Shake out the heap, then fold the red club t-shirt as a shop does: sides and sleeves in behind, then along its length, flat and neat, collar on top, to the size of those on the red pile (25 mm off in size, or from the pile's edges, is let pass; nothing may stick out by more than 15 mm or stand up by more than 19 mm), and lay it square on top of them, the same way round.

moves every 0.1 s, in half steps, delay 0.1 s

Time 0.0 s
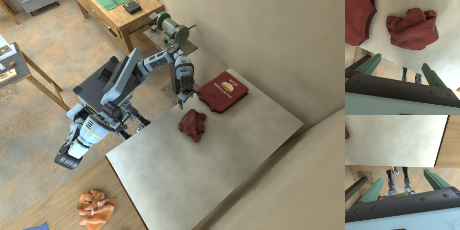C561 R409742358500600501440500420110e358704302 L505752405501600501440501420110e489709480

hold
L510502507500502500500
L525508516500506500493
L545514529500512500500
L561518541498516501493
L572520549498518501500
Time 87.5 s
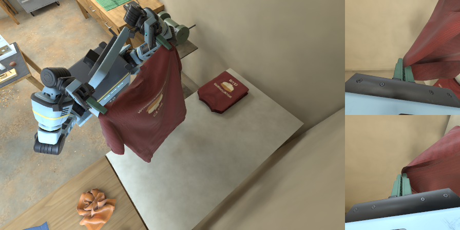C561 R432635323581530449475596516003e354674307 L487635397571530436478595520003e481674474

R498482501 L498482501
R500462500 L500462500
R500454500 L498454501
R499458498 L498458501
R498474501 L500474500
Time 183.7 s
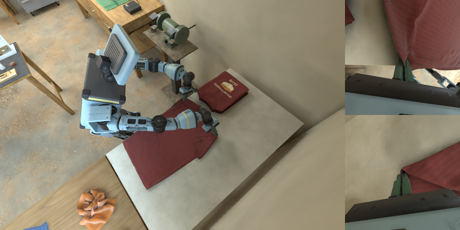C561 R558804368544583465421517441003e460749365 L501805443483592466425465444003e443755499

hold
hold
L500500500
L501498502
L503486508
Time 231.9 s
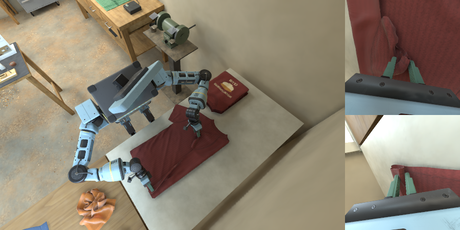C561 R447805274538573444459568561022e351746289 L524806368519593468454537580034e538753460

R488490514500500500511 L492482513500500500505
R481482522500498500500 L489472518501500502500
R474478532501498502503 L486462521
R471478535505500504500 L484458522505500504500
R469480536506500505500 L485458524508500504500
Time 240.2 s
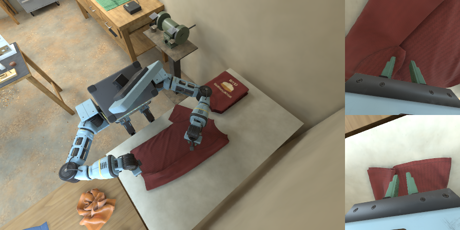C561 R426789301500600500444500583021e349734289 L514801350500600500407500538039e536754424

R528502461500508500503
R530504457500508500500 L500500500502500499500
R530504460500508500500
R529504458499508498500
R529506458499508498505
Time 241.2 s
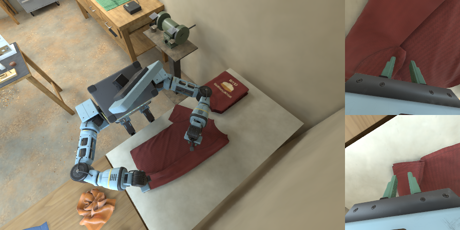C561 R442794279500600500459500591029e364736289 L514802350500600500407500538039e536754423

R515540476500506500500 L500510500
R509546486 L500514500
R505548494 L500520500
R502540499 L500520500
R500528500 L498518501
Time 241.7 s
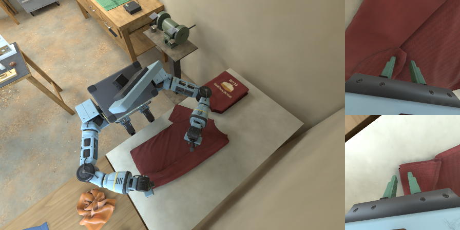C561 R444806276500600500460500592029e367742289 L514806350500600500407500538039e535756424

R500514500 L500510500
L500504500
hold
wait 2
R499502498
hold
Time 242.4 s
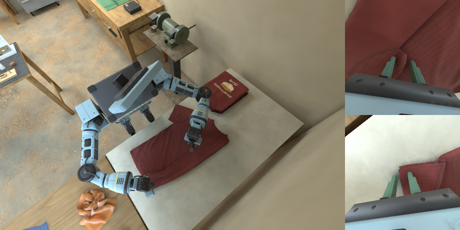C561 R444807276500600500460500592029e367743289 L514807350500600500407500538039e535757424

R500502500
R500502500
hold
R500502500
R500502500
R500502500500502500491
R500502500
R500502500500500500500
hold
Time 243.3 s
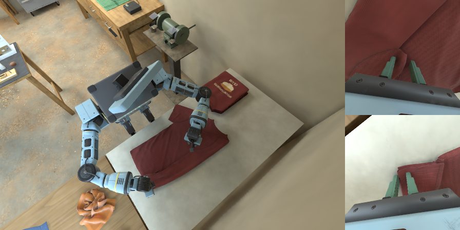C561 R443808276500600500461500592020e367743289 L514807350500600500407500538039e535757424

R500502500500500500490
hold
hold
hold
R500502500500500500495
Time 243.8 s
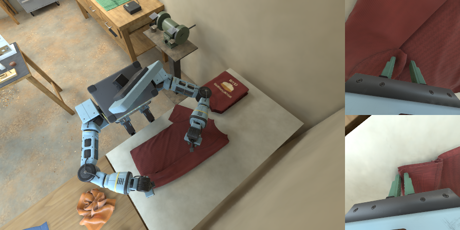C561 R444808276500600500461500592004e367743289 L514807350500600500407500538039e535757424

R500502500500500500495
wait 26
R500500500
hold
R500502500
hold
hold
hold
hold
hold
hold
hold
hold
hold
hold
hold
hold
hold
hold
hold
hold
hold
hold
hold
hold
hold
hold
hold
R502498496500498500500 L500500500500500500487
R504494492 L500500500500500500474
R506492485500494500500
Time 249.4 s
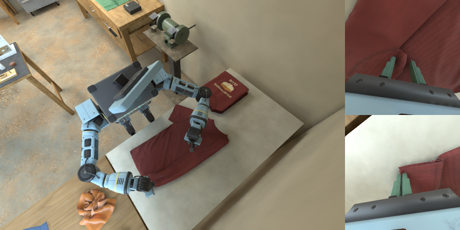C561 R444807275500600500460500592003e368743289 L514807350500600500407500538025e535757424

R510494480500490500500 L500500500500500500475
R512498476500488500500
R515500476498488501500
R515500476498488501500
R513498478499490498500
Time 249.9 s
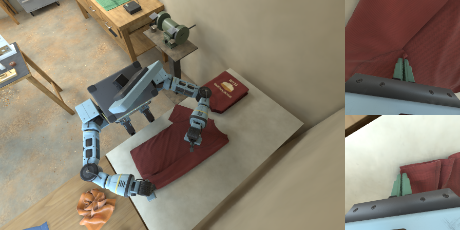C561 R447807270499600500452500588003e373743290 L514807350500600500407500538003e535757424

R510498480499492498500
R508500487500494500500
R505500494
hold
hold
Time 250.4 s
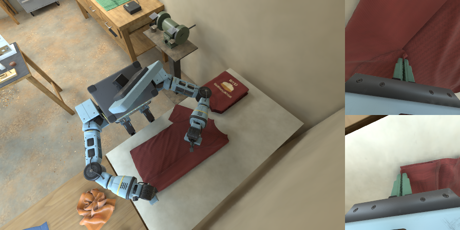C561 R449806266500600500447500585003e375743291 L514807350500600500407500538003e535757424

hold
R500500497 L500498500502500506500
L498492501504502512500
R502502496500498500500 L496488501508504517500
R504502495 L496486501510506523500
R504500495 L497484500509506526500
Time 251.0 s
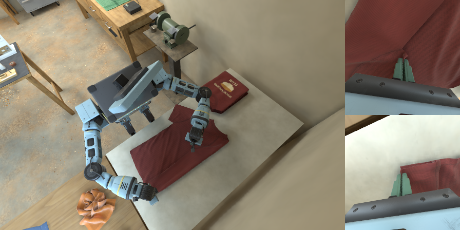C561 R449807266500600500446500584003e376743291 L513805350490599505409489539003e535757422

R504500495 L497484500511506524500
R502500496500498500500 L496486501508506521500
R500500497500498500523 L496490501506504515540
R502500499 L498494501503502508540
L500498500501500502540
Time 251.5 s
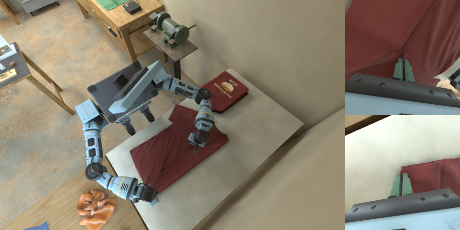C561 R450807264500600500446500584020e377743291 L513802350472595513415469542015e534757419

L502500499500500500540
L500500500500500500527
hold
L500500500
hold
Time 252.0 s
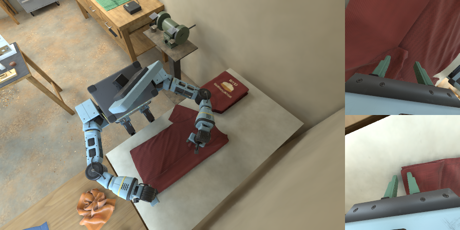C561 R450807265500600500446500584026e377743291 L513802350472595513415469542064e534757419

R500496500 L500498500499500498500
R498482501 L497484502498502494500e505486506
R497462502 L493466508494504489497e509476508
R493442508 L485450516491506482500
R488432517500500500504 L478442524490506477495
R477434535500498500500 L474442532491502482500e514456525
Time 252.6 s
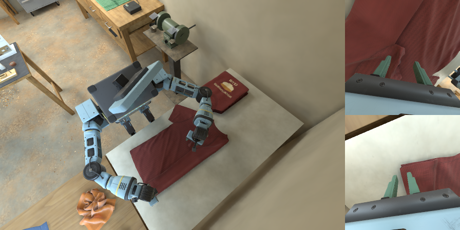C561 R449797266500600500445500584028e374737290 L510793352483598509413481546056e536751423

R464446552 L475450539494498489495e514454532
R457458565500498500500 L479460541497498492500e511468532
R453470571500498500503 L483472540497498492497
R453480573 L486480538498498494500
R451482575 L489484536498498494496
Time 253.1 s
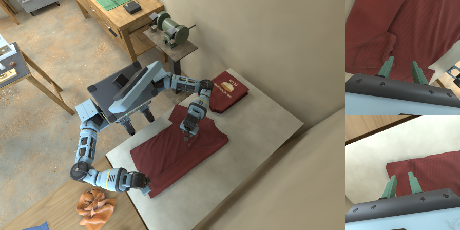C561 R437784283500600499444501583033e359732289 L504781364494600503411494546048e539743431

R449488576e450490500 L491488534498498494500
R449492576503498500503e458490501 L491490534498498494500
R451494577 L493494533498498497500
R453498573 L494496532498498497496
R462496559 L496496525
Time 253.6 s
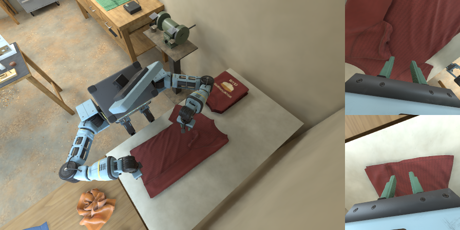C561 R425781302501600499443501582036e347731289 L502779372498600500410499544040e540742438

R473500543 L497500520500500497500
R485502524 L498502511
hold
hold
hold
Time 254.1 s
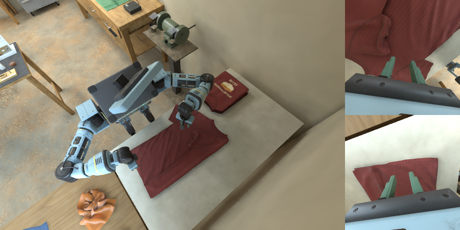C561 R420781310500600500443500582036e345731289 L502779376500600500410500544040e541742440

L504500499500506500500
L512500499500516500500
L517502500500526500500
L521504502500532500500e500496513
L523504500500534500500e500496513
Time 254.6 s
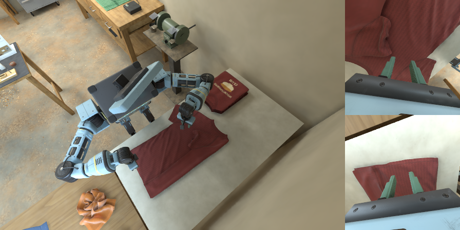C561 R420781310500600500443500582036e345731289 L505779376500600500419500559040e541742442

L523506500500534500500e500500513
L520510500500534500500e501504514
L520512500500534500500
L520514500500534500500
L518514501500534500500
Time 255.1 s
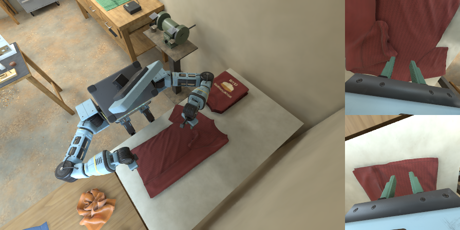C561 R420781310500600500443500582036e345731289 L511782376500600500440500580040e541743445

L517514500500536500500
L517516500500536500497
L517518500500534500500
L517520500498534501500
L517522500498534501500
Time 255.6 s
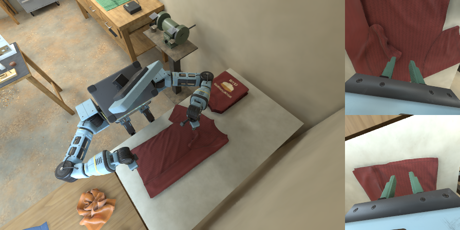C561 R420781310500600500443500582036e345731289 L516787375500600500473500596037e541745448

L517522500499534498500
L516522498499534498500
L516524498500534500500
L516532498500536500500e499504506
L514540499500534500500e499504506
